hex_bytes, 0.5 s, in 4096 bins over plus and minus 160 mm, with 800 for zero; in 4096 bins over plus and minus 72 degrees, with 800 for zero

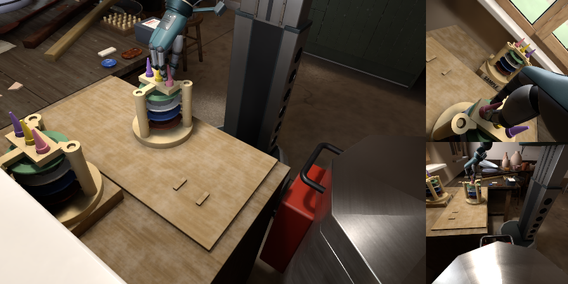R -91 367 612, 0 100 -1, -61 -1 -79, 2, tips 15 34 125, 16 58 126, 6 44 68. Camera 1294, 4 70 72, 100 -5 0

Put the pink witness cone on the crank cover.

8027FD824800800800FFC7F87CD80C7F683180E800800800
